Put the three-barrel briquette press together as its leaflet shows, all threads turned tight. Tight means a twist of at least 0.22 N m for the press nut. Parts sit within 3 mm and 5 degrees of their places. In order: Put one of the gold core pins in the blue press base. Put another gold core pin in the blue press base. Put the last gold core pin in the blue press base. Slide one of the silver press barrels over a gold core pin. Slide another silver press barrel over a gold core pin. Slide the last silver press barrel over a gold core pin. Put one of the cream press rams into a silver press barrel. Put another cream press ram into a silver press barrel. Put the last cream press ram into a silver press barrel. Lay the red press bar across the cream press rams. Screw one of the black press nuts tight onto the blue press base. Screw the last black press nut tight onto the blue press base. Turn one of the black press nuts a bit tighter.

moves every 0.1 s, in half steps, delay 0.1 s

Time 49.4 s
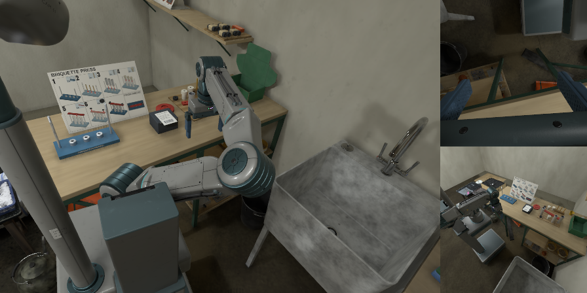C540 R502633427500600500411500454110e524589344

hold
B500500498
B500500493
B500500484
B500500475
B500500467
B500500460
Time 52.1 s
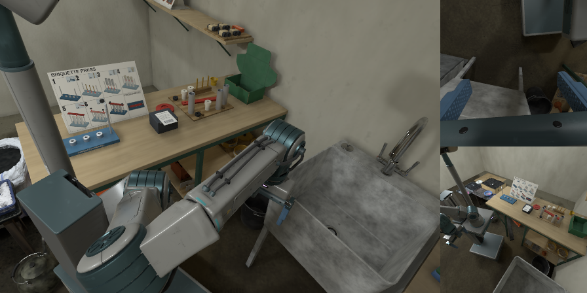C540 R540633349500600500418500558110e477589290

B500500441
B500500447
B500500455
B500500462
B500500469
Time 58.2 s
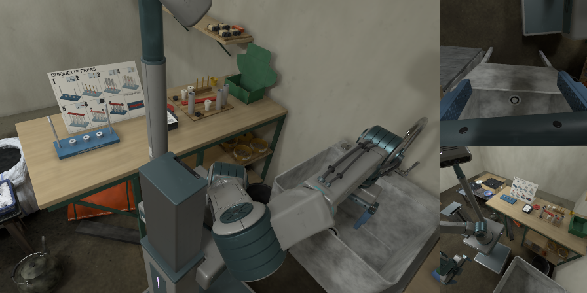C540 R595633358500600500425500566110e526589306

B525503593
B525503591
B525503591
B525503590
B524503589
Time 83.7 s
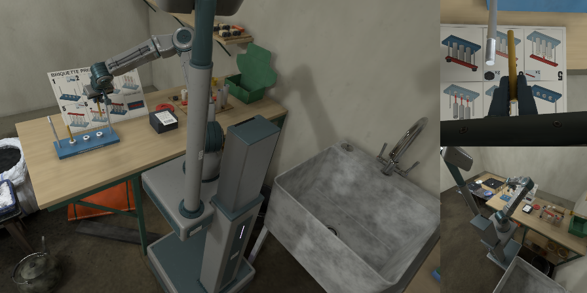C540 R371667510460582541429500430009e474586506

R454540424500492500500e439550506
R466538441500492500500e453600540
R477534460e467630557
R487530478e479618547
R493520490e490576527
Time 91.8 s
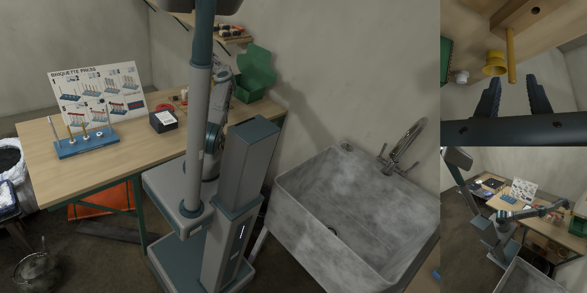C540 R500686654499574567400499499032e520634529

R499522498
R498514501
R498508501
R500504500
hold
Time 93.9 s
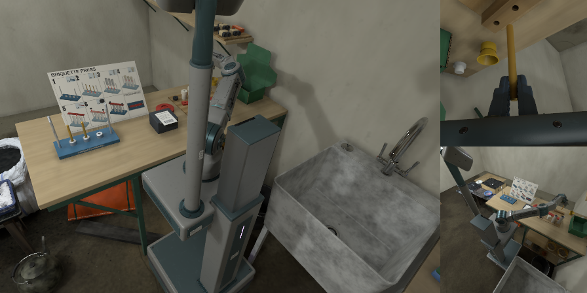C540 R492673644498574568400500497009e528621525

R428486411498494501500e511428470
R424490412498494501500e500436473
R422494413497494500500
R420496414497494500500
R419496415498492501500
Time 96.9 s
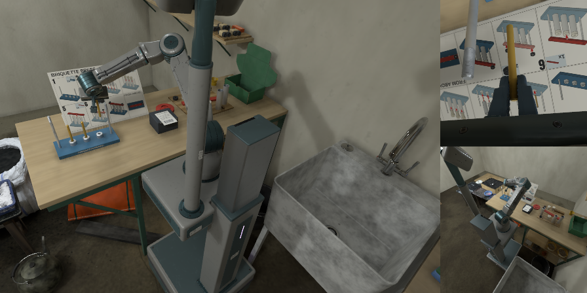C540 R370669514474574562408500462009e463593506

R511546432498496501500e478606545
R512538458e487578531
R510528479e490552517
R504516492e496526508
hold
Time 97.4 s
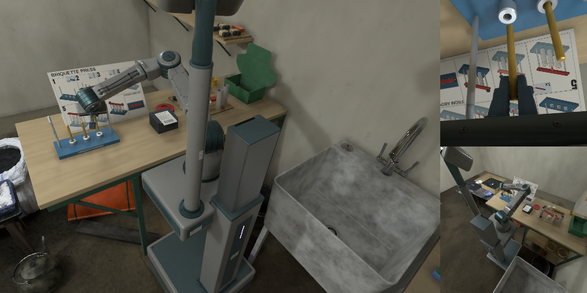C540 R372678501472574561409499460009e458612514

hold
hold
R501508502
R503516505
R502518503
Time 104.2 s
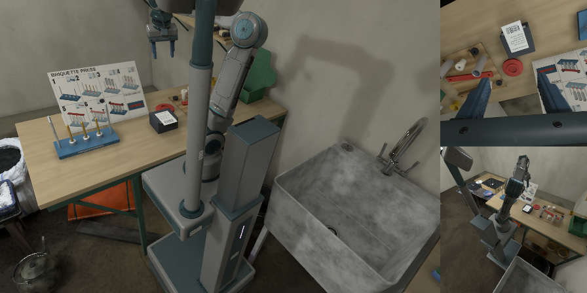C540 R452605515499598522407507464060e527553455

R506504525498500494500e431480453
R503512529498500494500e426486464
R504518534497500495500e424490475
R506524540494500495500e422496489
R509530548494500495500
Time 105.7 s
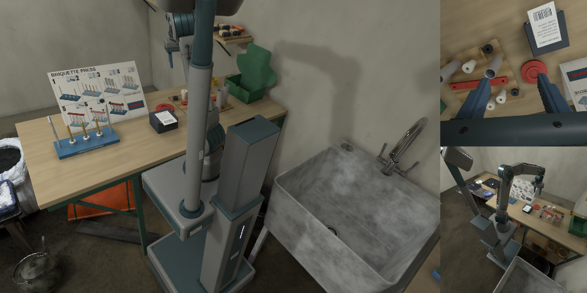C540 R465629549506600507407508464060e479554460

R541548542495502503500
R540544536495502503500
R536542531495502503500
R534538528498502504500
R530532523498502504500
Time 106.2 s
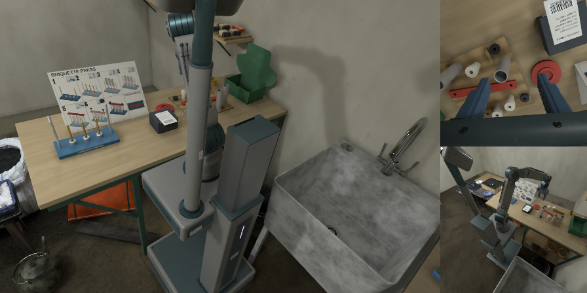C540 R475642559503600502406503465060e476560473

R527526518
R520522515498502501500
R515518511498502501500
R512512506
hold
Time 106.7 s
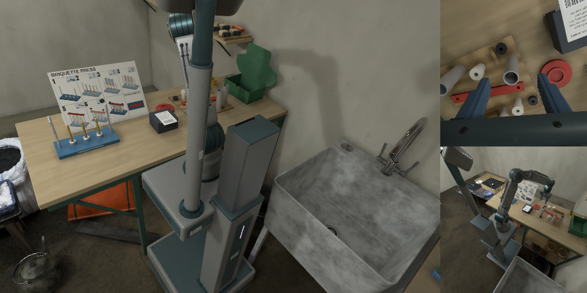C540 R481649564501600500406501466060e476563480

hold
hold
R499508508
R497520519
R493536532
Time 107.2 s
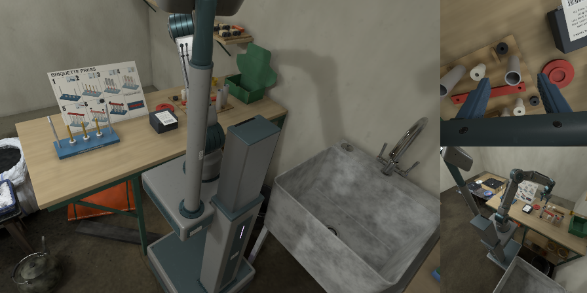C540 R481651566500600500406500467060e476565482

R493550542501500502500
R492566547
R494576548
R495574538
R497564524
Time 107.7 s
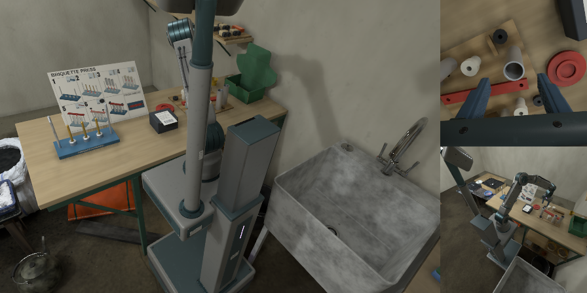C540 R479666576500600500406500467060e473573493

R498546511
R500530503
R500512500
R500504500
hold
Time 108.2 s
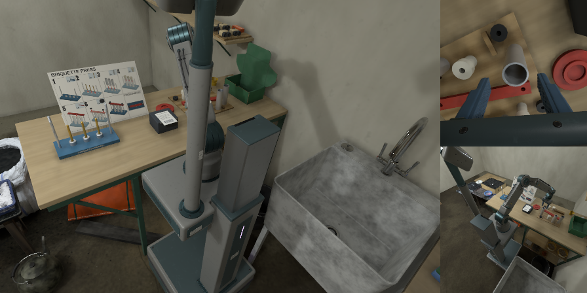C540 R479675578500600500406500467060e472579498

hold
R497512500
R496526498498498501500
R496536498
R500536500
R502534499
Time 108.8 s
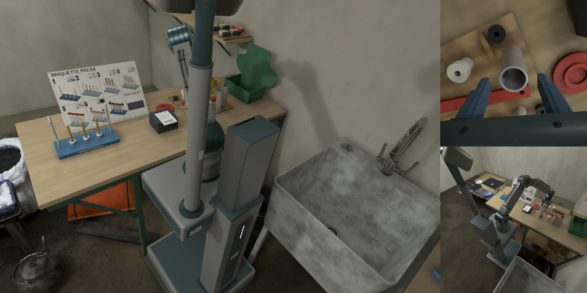C540 R478679578499600500406499466060e471581500

R502528499
R500520500
R500512500
hold
hold
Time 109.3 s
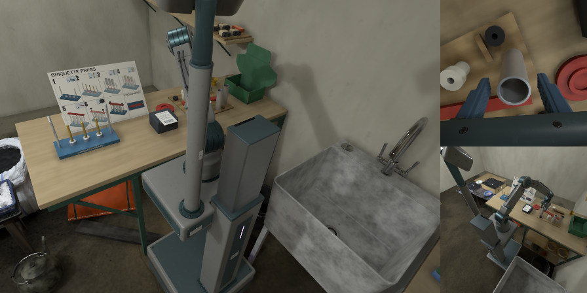C540 R479686578499600500406499466060e471583502

R500500500500500500460
R500500500500500500460
R500500500500500500460
R500500500500500500490
R500500500500500500490
R500500500500500500490
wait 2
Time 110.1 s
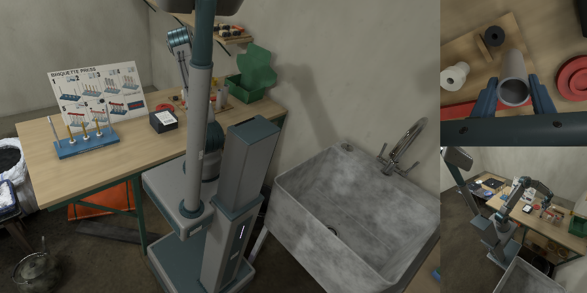C540 R479686578499600500406499466038e471583502

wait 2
R499484498
R495466496
R480438485500498500500
R461420471500494500500
R439418458500490500500
R427426448500488500500e479456434
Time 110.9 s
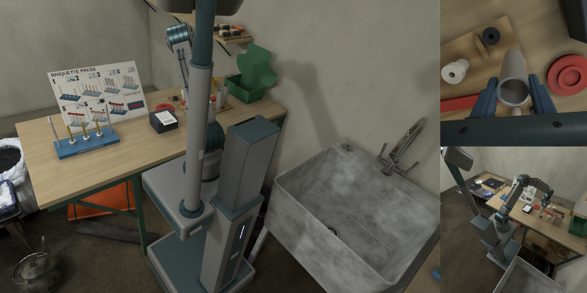C540 R475676575499600499407499464038e471577496

R420434441500488500500
R417438441500488500500
R416442439500486500500
R415444438500486500500
R414448436500484500500
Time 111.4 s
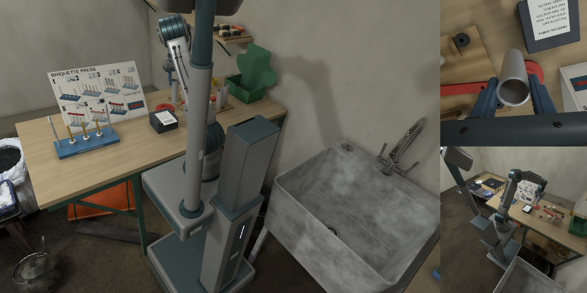C540 R454659560500600500411500454038e466567480

R413450434498484501500
R413452434498484501500
R413454434500484500500
R411458433500484500500
R411460433500484500500
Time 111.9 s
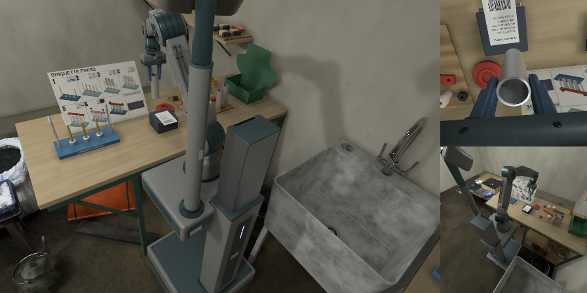C540 R432646544500600500419500442038e466561467

R410462434500482500500e483496465
R410466431500482500500e480500468
R409470429498482501500e479504473
R409474429498484501500
R407478431500484500500
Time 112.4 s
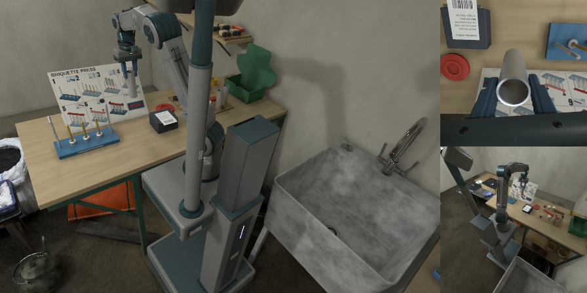C540 R409637526500600500429500430038e462561458

R406480429500484500500
R406486429500482500500
R407490431500484500500
R405496430501484502500
R405502430498486501500
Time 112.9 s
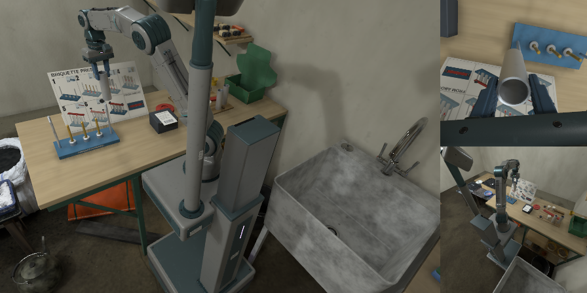C540 R384633507501600500440500420038e453564454

R406512429498486501500
R409520432500486500500
R410532434500486500500
R415542438500488500500
R431556451501490502500
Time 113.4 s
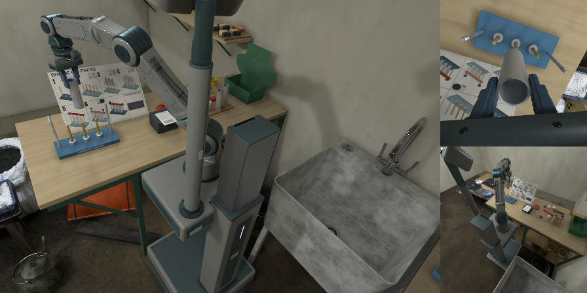C540 R360637489501600499450500413038e439575451

R452562466501492502500e460538484
R475552481
R490534492498498501500
R500514500
hold
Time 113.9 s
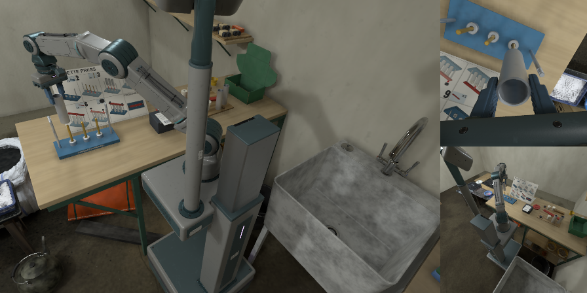C540 R348651481500600500456500410038e430584448

R503498500
hold
R503500500
R503512500
R503528500
R503552498
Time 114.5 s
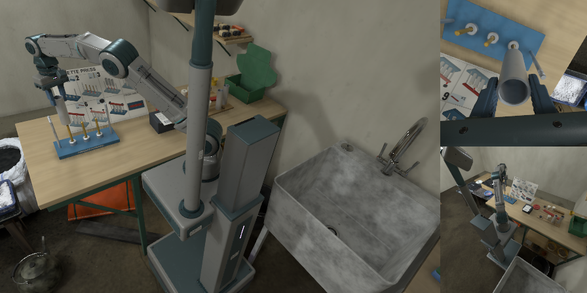C540 R349653481500600499456499410038e430584448

R502568499
R502574499
R501568502
R503554500
R502538499
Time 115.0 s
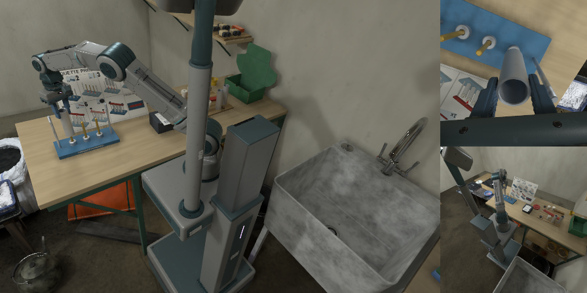C540 R349670481500600499456499410038e427587448

R500524500
R502518499
R501514502
R500510500
R501510502
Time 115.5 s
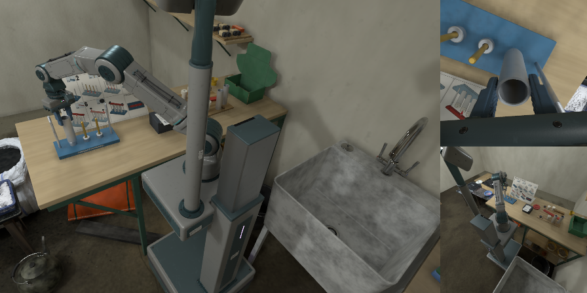C540 R349678481500600499456499410038e425589449

R502512499
R502516499
R500516500502500499500
R500514500
R501510502
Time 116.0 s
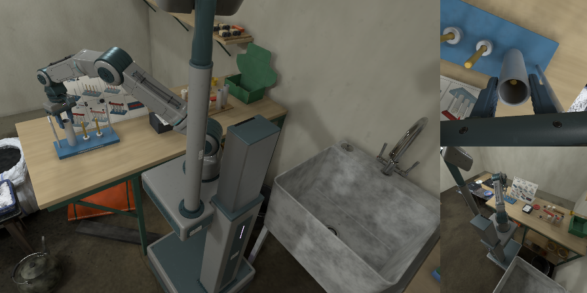C540 R349682481500600499456500410038e424591449

hold
hold
hold
R502504499500500500510
R502504499500500500509
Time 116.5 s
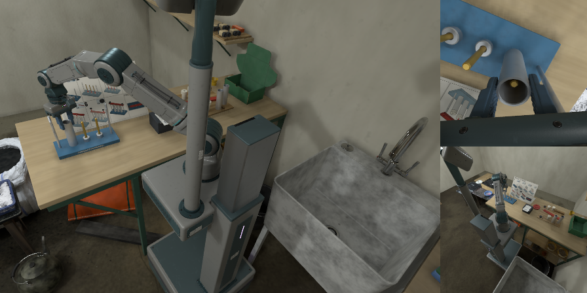C540 R349683481500600500456500410038e424591449

R500502500
hold
R500492500
R500478500
R501460502
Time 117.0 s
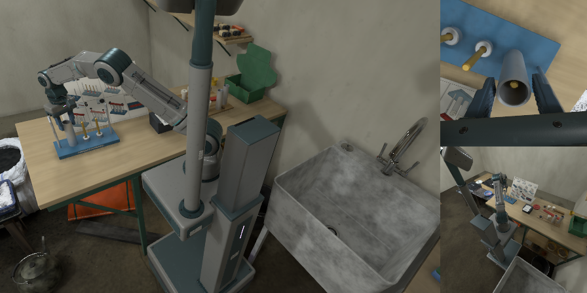C540 R349683481500600500456500410047e424591449

R504450502
R515442511500502500500
R533436523500506500500
R555438540500508500514
R574448553500510500500e546448507
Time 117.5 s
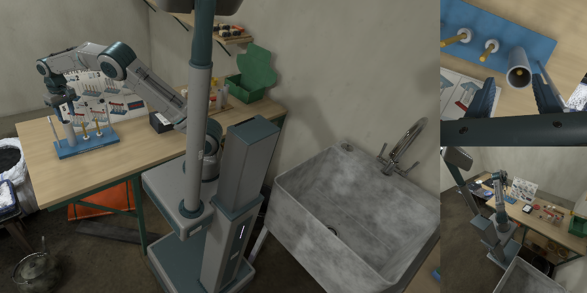C540 R352670483500600500454500411047e429585449

R585460562499512498500
R591470563499514498500
R595478566500516500500
R595484566500516500500
R595490563502516499500
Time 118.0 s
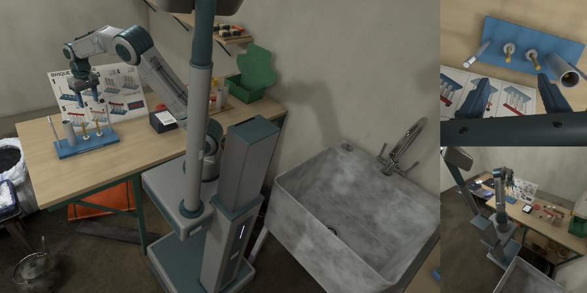C540 R374660499500600499444499417061e442572452

R595494563502516499500
R597496562499516498500
R598498563499518498500
R597502562500518500500
R597504562500518500500e531486513
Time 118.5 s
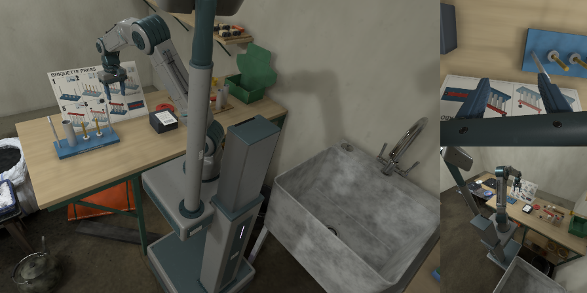C540 R399659515500600499433499426061e454564457

R598504560500518500500
R598506560502520499500
R598508560502520499500
R597510559500520500500
R597510559500518500500
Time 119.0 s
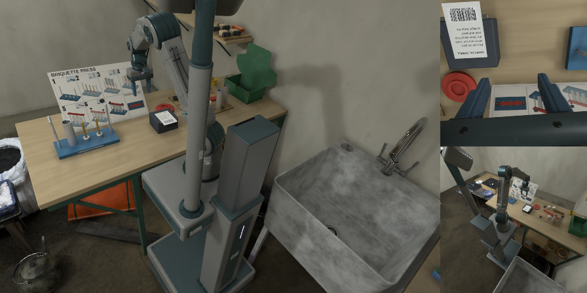C540 R424660531500600500421500439061e462562462

R597510559500518500500
R598512560500520500500
R598514560499520498500
R597514559500518497500
R596512560502518499500e510516542
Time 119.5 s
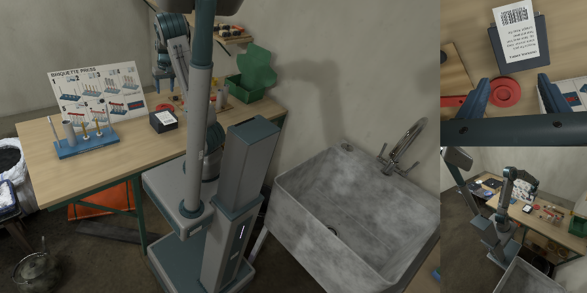C540 R449663546500600499412499453061e467563472

R597512562500518500500
R597512562500518500500
R595512563502518499500
R595512563502518499500
R594512564500518500500
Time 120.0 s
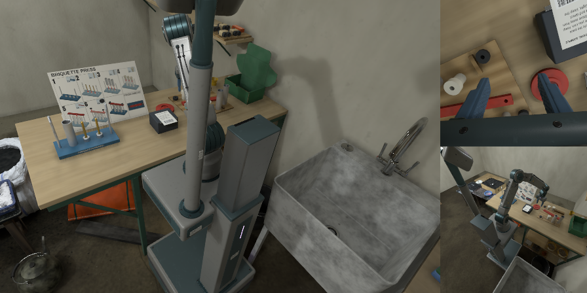C540 R474667562500600500405500468061e471568484

R595512566500516500500
R595510566500516500500
R593510567502514499500e532546563
R591512568502514499500e536550562
R588512570501514502500e544556562
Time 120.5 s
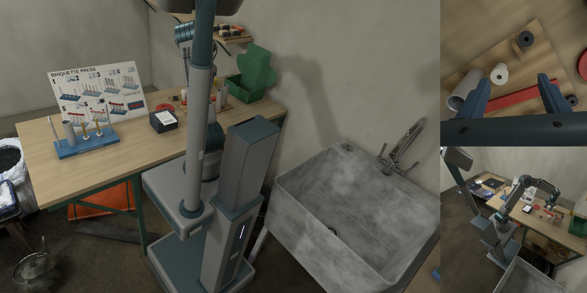C540 R498669579500600499402500482061e479578500

R584510568501512502500
R574512560502510499500
R554516545502506499500
R531518527
R514514512500502500500
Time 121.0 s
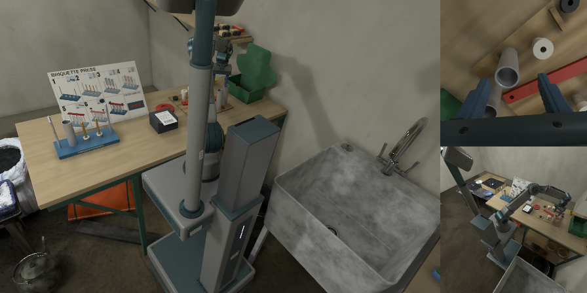C540 R518673595500600499400500492061e491592515

R505508504
hold
hold
hold
R498512497
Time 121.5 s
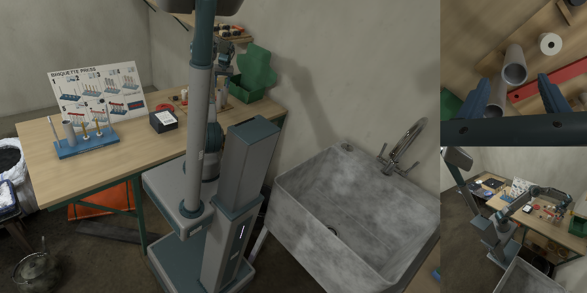C540 R520675597500600499400500493061e492594517

R497526495
R498536497
R500536500
R500534500501502502500
R500528500
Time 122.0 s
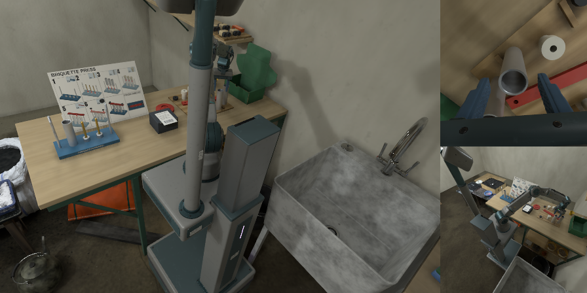C540 R520681596500600499400500493061e492596518

R500518500
R500510500
hold
R499502498
R500500500500498500460
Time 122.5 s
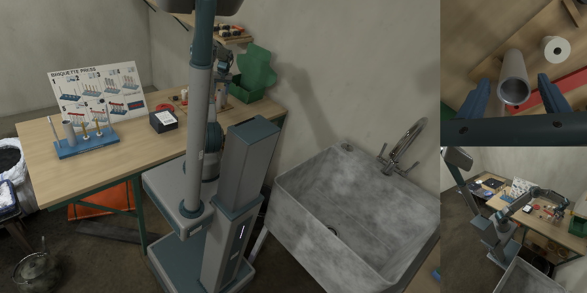C540 R520686597499600500400499494061e492597518

R500500500500498500460
R500500500500500500460
R500500500500502500490
R500500500500500500490
R499500498500500500490
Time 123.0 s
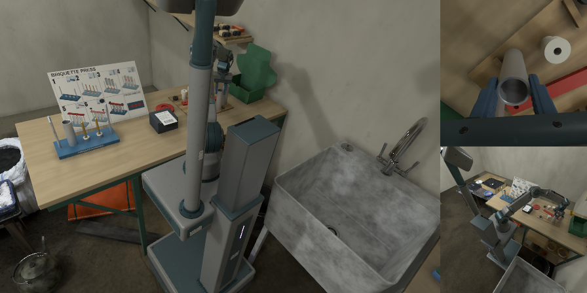C540 R520686597499600500400499493038e492597518

hold
hold
R500500500
hold
hold
